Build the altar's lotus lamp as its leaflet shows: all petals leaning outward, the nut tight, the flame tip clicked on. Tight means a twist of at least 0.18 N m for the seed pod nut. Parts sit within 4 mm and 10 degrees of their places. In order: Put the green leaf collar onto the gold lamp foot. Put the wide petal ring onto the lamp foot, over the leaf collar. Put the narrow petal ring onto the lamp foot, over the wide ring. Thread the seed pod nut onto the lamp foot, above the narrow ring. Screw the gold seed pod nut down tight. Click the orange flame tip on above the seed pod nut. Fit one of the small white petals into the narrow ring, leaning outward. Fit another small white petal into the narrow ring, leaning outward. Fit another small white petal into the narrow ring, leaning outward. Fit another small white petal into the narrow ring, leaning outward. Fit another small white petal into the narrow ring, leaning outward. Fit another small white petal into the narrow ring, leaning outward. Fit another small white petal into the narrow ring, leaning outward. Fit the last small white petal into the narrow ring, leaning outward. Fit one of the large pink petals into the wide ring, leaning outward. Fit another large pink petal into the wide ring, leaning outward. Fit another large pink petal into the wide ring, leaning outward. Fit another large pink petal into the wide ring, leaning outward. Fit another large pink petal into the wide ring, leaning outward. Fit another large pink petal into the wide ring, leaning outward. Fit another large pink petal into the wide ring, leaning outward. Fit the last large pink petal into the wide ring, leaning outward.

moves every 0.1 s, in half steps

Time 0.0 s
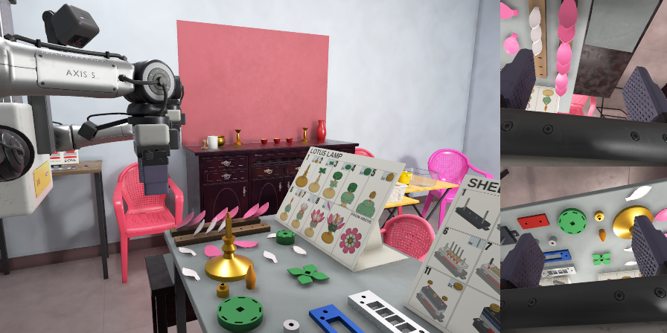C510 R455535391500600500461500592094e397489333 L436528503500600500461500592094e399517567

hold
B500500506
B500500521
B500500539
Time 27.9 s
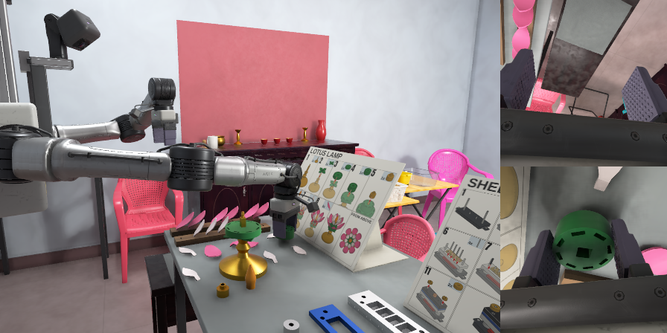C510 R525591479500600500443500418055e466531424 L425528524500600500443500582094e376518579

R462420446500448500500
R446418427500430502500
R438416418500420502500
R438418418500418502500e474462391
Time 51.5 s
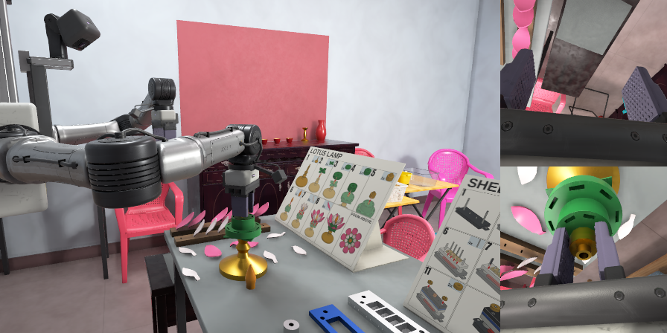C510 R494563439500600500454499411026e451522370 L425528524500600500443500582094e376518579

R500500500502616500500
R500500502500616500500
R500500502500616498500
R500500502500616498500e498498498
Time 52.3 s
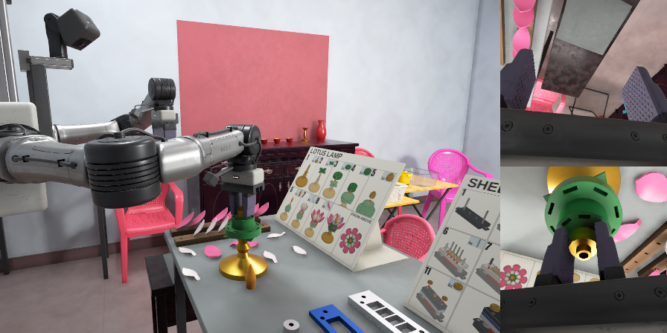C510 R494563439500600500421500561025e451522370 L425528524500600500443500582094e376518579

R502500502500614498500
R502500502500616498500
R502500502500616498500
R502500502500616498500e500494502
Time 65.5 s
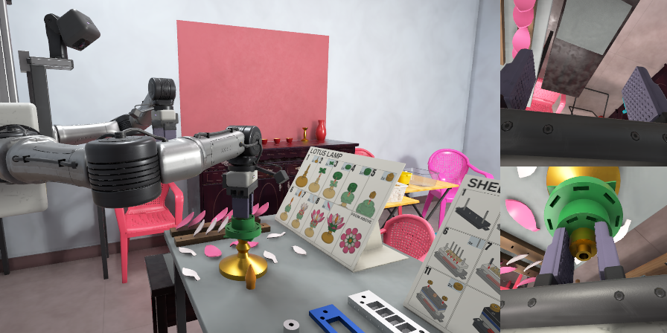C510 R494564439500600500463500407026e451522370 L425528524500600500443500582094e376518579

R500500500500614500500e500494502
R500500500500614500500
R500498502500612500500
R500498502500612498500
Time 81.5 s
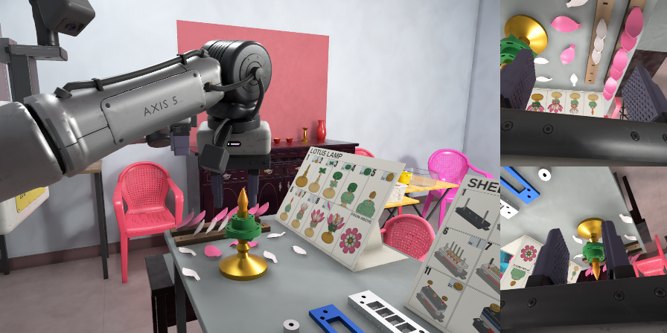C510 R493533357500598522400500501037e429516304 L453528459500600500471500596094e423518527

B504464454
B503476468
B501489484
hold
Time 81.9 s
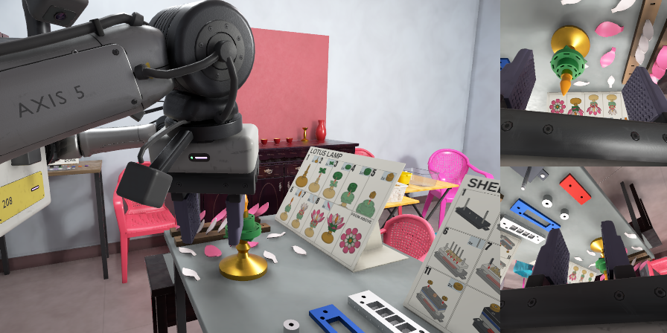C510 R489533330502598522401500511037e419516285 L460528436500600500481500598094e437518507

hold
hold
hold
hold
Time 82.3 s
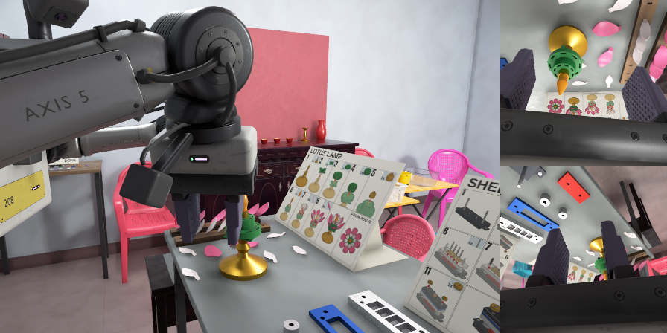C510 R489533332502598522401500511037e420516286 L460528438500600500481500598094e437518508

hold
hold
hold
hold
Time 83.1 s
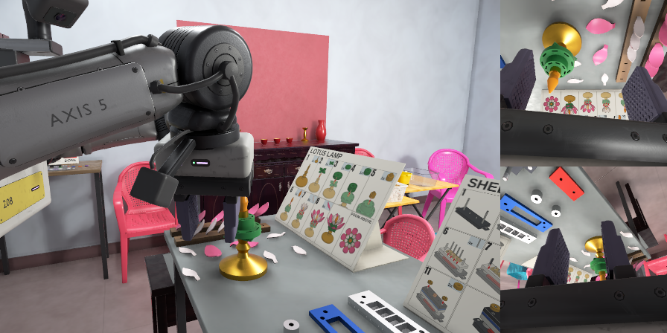C510 R487536341499598521400497508037e423516288 L457528446503600499481501598094e432512519

R478534618501490508500 L479494586497500491500e437448596
R478534618501490508500 L485496558499500496500e452464562
R480534616500490510500 L492500525e475482529
R480532618500488510500 L499498506
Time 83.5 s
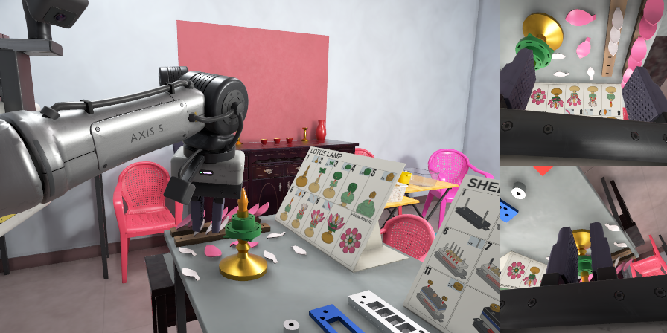C510 R482544367491597521400491500014e434516297 L454527460507600498481503598094e421503534

R480534620501488508500
R480534620503490509500
R478536620502490510500e557508575
R478534618502490510500e555508581
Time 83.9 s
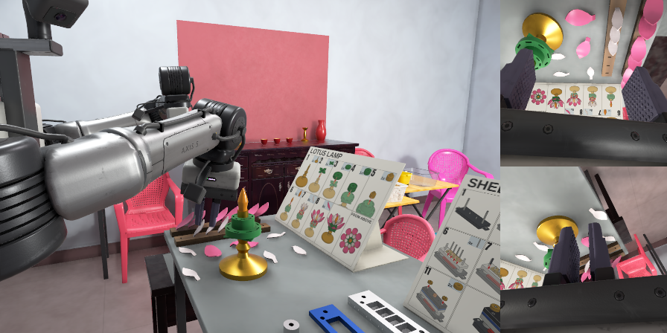C510 R478551394482596521402483492014e448518313 L454527460507600498481503598094e421503534

R480534618501490508500e553510591
R480534618501490508500e548512596
R480534620503490509500
R480534620503490509500
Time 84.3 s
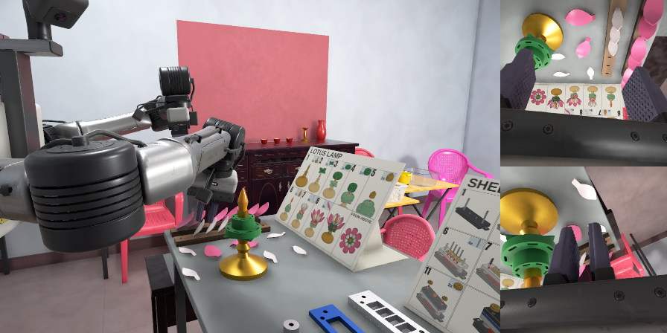C510 R473559420474595519404477484014e458522334 L454527460507600498481503598094e421504534

R480534618503490509500
R482534619505490509500e522524609
R486536619504488511500e515520616
R490536618502488510500
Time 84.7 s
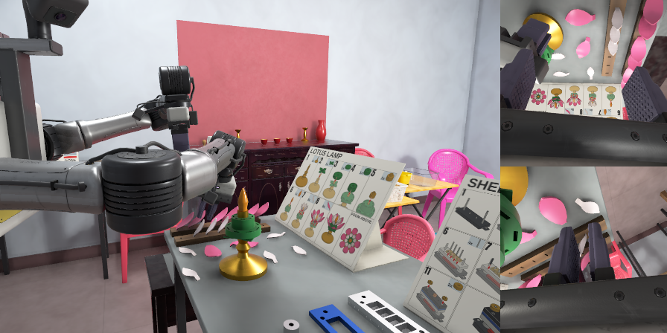C510 R469566446465592519408470476014e463527358 L454527460507600498481503598094e421503534

R492538620503488509500
R494536618505490509500
R493538612505490509500
R493540600505490509500e471520613
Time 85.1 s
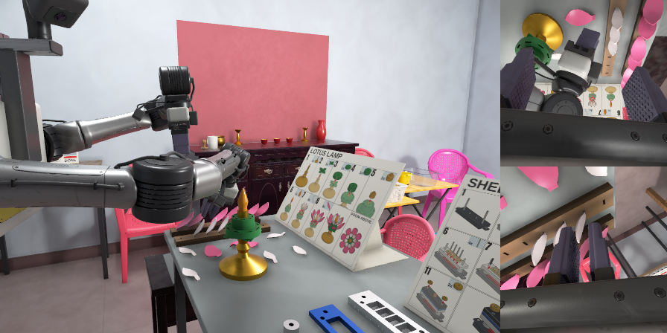C510 R467575471456588517413463467014e461534386 L454527460507600498481503598094e421503534

R494534570503494505500e476512581
R494524538502498502500e483514544
R498514514
hold
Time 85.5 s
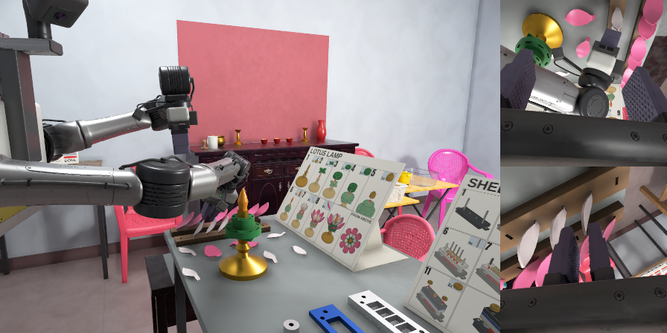C510 R466580482453587517415461464014e456536398 L454527460507600498481503598094e421503534

hold
hold
R496508501500498500500
R489516504
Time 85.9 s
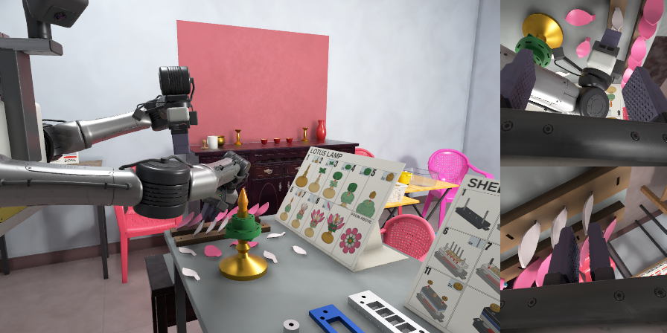C510 R466581482453587517415461464014e456537399 L454527460507600498481503598094e421503534

R485524506
R485528506
R487522504
R491514503
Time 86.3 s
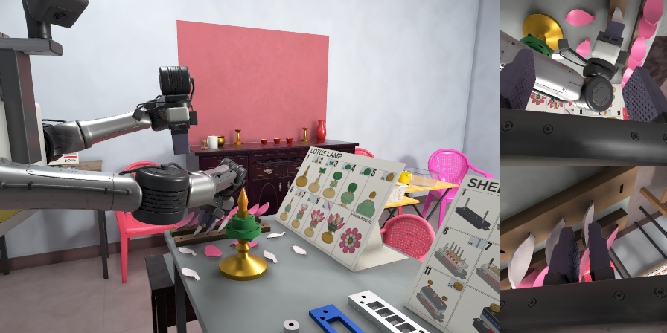C510 R462586483453587517415461464014e456540399 L454527460507600498481503598094e421503534

R496508501 L500500500
hold
hold
R500500500500498500486
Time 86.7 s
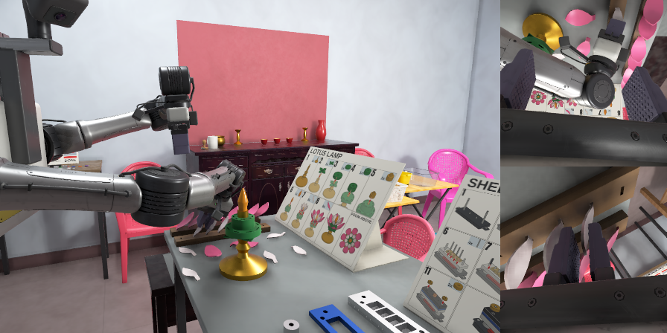C510 R462587483453587517415461463014e455541399 L454527460507600498481503598094e421503534

hold
hold
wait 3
R502500500
R502496500
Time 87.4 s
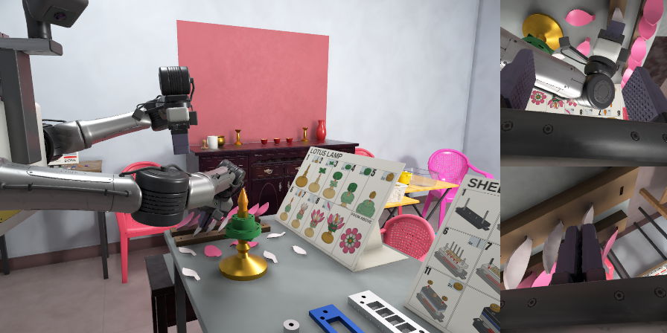C510 R462587483453587516416461463004e455540399 L454527460507600498481503598094e421503534

R502488500500500498500
R507472495500502498500
R516456486498504500500 L502502502500498500460
R528444462496512499500e522460463 L507514509498486502460
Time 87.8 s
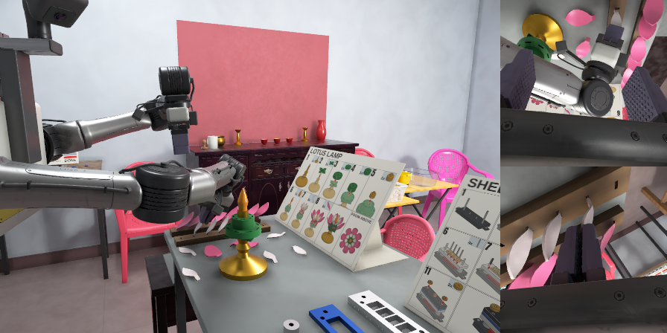C510 R463582482454587517415462465004e457538398 L454527460507600498480503598094e421503534

R538432439492518497500 L513532518497468508460
R548424422492522497500 L524554530494446515460
R553420415492524497500 L531572539493426521460
R554420413492526497500 L533582547496418526460
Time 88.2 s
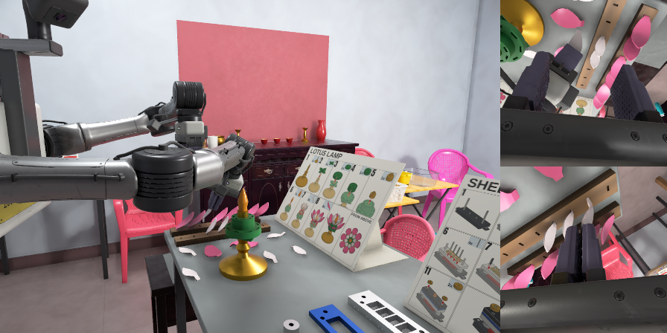C510 R473565467459589520409463481004e462527382 L459538466498600495445503583062e420510538

R551420415490526497500e509446427 L535584550500416526460
R553422415492526497500e505444430 L535584548504416527461e497534510
R553422415493526495500 L535582548506416527500
R553420415492528497500 L535580548510416528500
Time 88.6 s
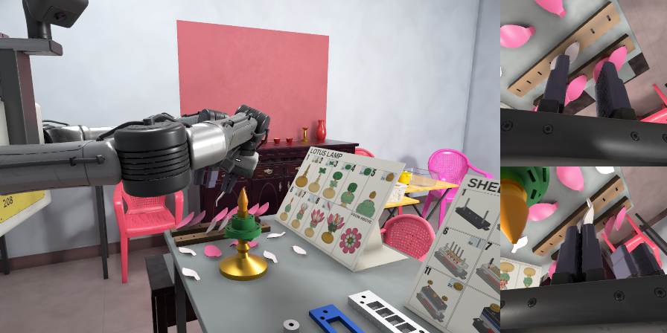C510 R485548448467592522406466502004e463516366 L466556477481598490407486534026e419519541

R553424415494528497500 L533584547514418530500
R552438423495532495500 L530582543516424529500
R550460437493542495500 L527578538516432527500
R548506465493560495500e493486465 L516558527513454518500
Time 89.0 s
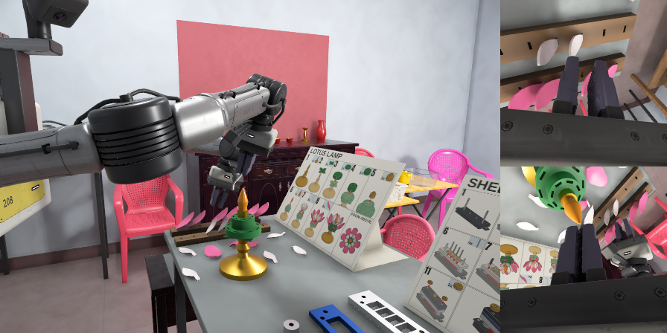C510 R496535431476594525409469528004e462509354 L473574486467593485410464476014e420527539

R544548488495572493500e497506469 L506538513509476509500
R532570503497566495500e499522478 L499520504504490503500
R521570509499552496500e502524488
R509554509500530498500e500518490
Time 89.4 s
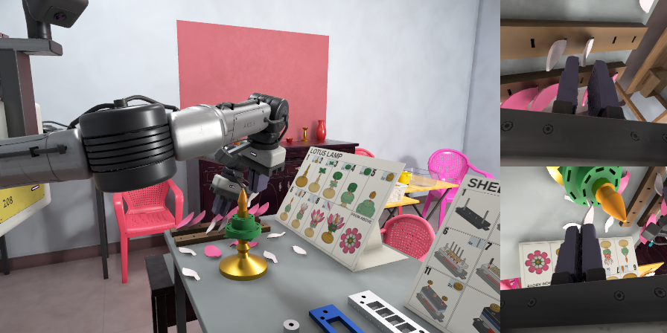C510 R504547431492595530431473568004e462512350 L474580488464592485415461464014e421530538

R499534508500512498500
R497516504
hold
hold
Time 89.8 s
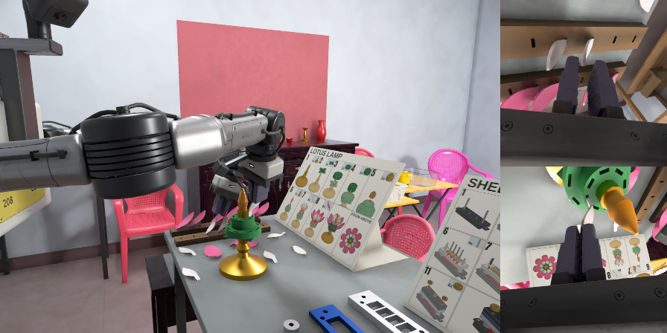C510 R503552432495595530435474571004e462513349 L474580488464592485415461464014e421530538

R500502500499500504500 L496508499
R500506502497500506500 L492518499
R500508502 L488526498
R499508504 L486530496
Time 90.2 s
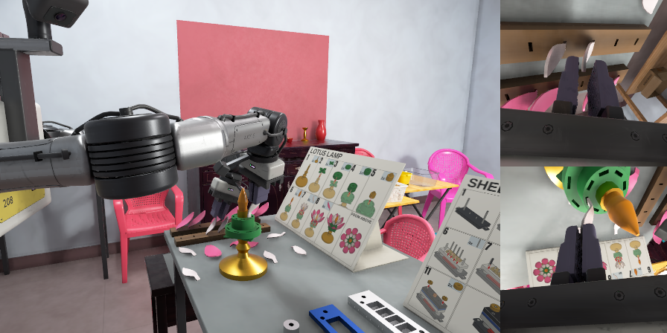C510 R503553432492595529436473571004e462514350 L472583488465592485415462464014e420531539

R504508503 L488524496e495504505
R504506503 L494516497
R502504500505500497500
R498504498507500493500
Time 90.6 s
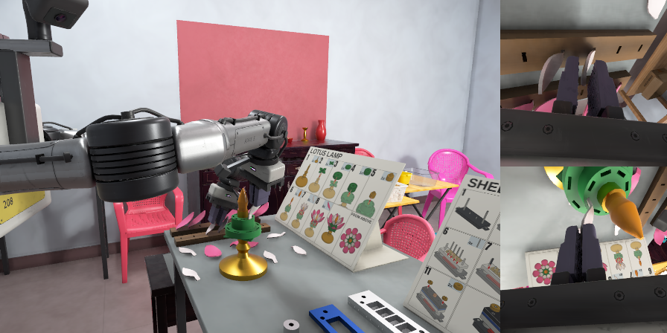C510 R504554432493595530435473571004e462515350 L471587487464592485415462464014e420532539

hold
R500502500502500498500 L500500500
hold
hold
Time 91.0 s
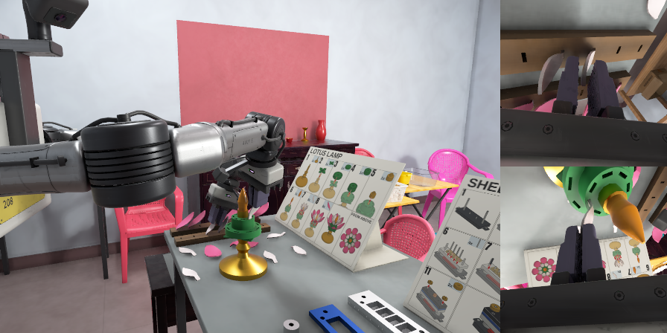C510 R504555432495595532435473570004e462516348 L471587487465592485415461464014e420532539

R496504497509500491500
R493508495517500484500
R495510495514500486500
R496506497507500493510 L500500500500498500486
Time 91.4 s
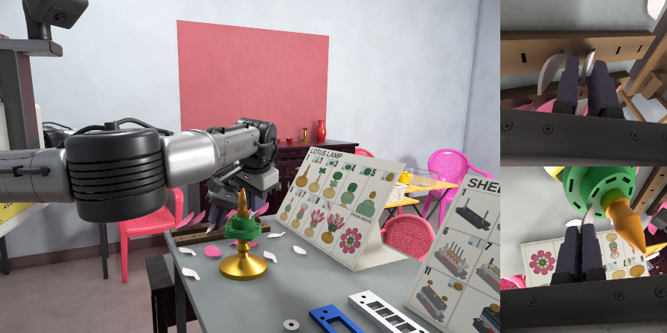C510 R503556431503591540432473568004e461518342 L471587487464592485415461464014e420532539

R498502498502500498508
hold
hold
hold
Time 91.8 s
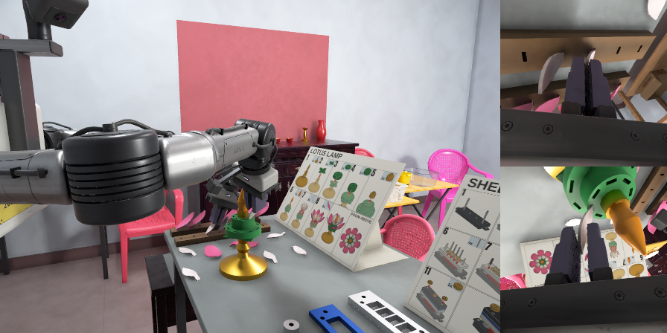C510 R502556431504591541432472568012e460518341 L471587487465592485415462463004e420532539

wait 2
L500496500
L500488500498502500500
L502478498496508497500
R500498500 L505472497495516495500
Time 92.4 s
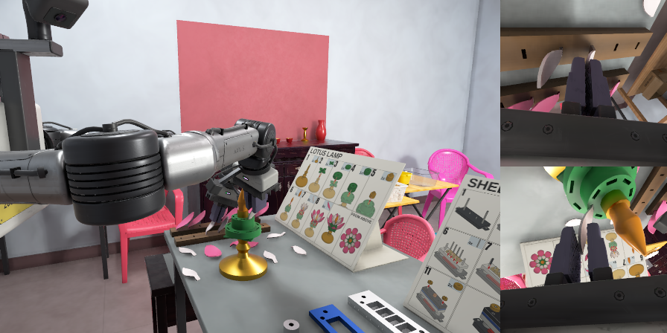C510 R502556431503591541432472568012e460518341 L471584487465592484414462466004e420531540

R501488496 L509470491485538490500
R496476489 L512472486476562484500
R478468485498494498500 L513476480471576479500
R455466487495484493528e490474474 L512478475471582475500
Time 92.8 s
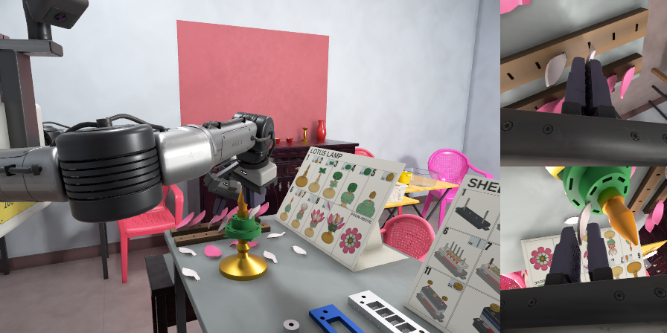C510 R500552429503591540431473567012e459516339 L473578484469594483405470510004e420531539

R425488501490468488500e492476483 L511480477472584473500
R402516520486452484500e498486498 L511480477471586475500
R407546541481434479500 L513480480475586476500
R425568557477420476500 L513478480478586474500
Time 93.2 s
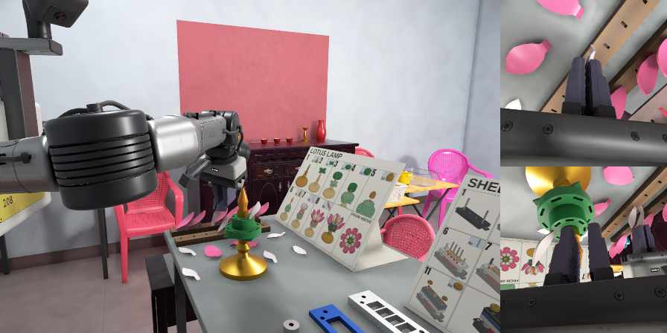C510 R482554432503595532409489540018e459513339 L476574479476595482428495570004e422531537

R435578569477412478500 L513478480478588472500e505498493
R437580571477408480500 L513478478478588472500e507494491
R437582569476408484500 L513478478480588473500e507494491
R437582567477408489500 L513480478482588471500e507498491
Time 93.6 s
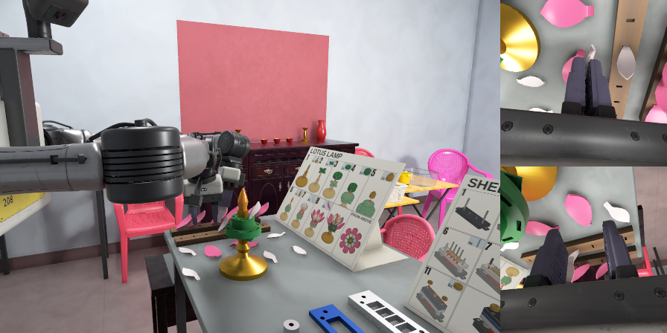C510 R468572447501599515404505474040e463518359 L479569475483596480488518598004e423530535

R438580565479410493500 L513478478484588469500e507496491
R444576560481418495500 L511478477486588470500
R461562543486442498500 L511478477488588472500
R478542523492468499500e493516544 L513478478490588470500
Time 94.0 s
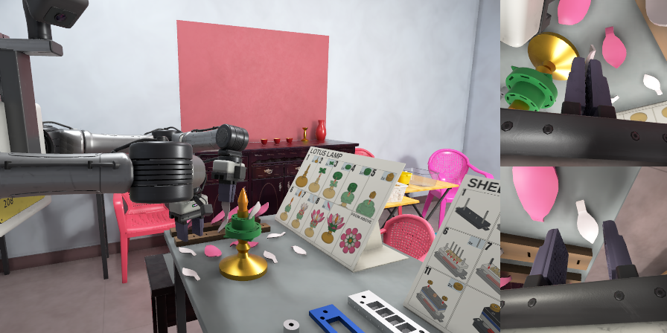C510 R456588460500600501435501424040e462526379 L482564470490597478555523580004e425530533

R493522505496488499500e497502520 L516478476490590470500
R500506500e499500504 L514478476493590469500e508494489
L513478478495588469500e508488489
L513476478497588469500
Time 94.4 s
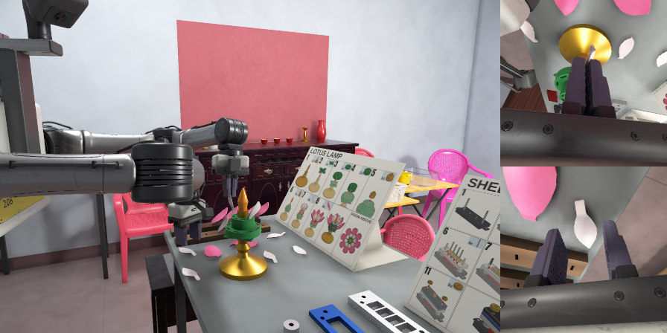C510 R456591461500600499439500421040e462526382 L485559465498597477596508526004e426528530

L513480478499588469500
L513478478499588467500
L513478478501588468500
L513478478503590466500
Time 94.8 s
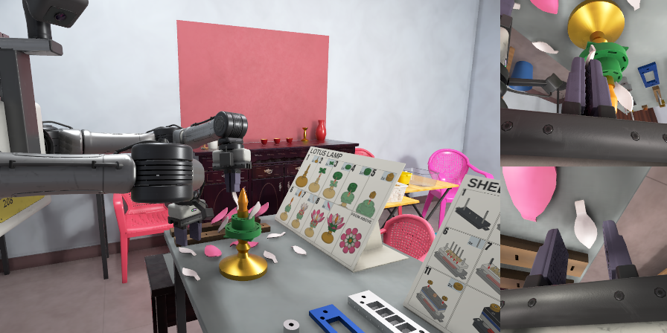C510 R456591461500600500439500421040e462526382 L488554460505597475591485461004e428527527

L513478478505588466500e508488487
L513478478507588467500e508484487
L513478480509588467500e508484487
L511480477509584467500
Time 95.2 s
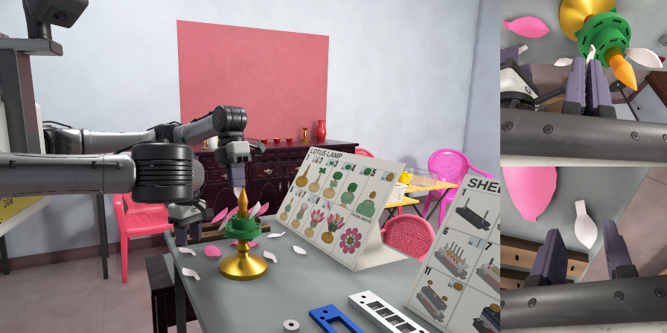C510 R456591461500600500439500421040e462526382 L491550455512596474541472413004e430525524

L510490477508572471500
L507506479507556479500
L505518482504532488500
L502522488501512496500
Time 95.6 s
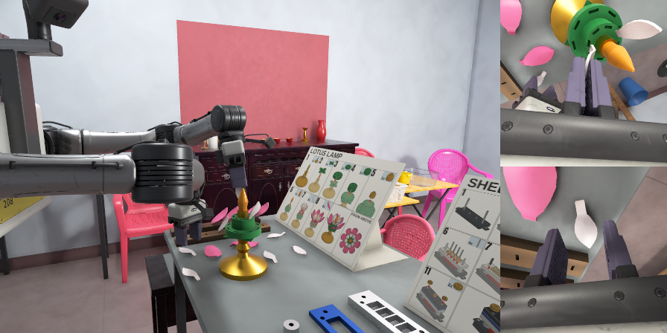C510 R456591461500600500439500421040e462526382 L492550451517595473497473404004e431526522

L501514494
hold
hold
R500506500 L501504504
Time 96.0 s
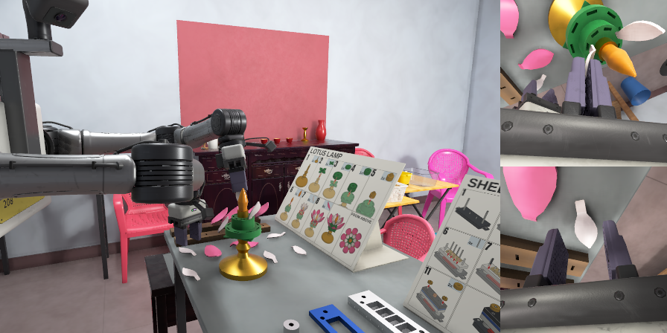C510 R456591461500600500439500421040e462526382 L493552450517595473496473404004e431527522

R500516500 L503506505502500498500
R498524502 L500508502
R498528502 L496508499
R500528500 L496508499
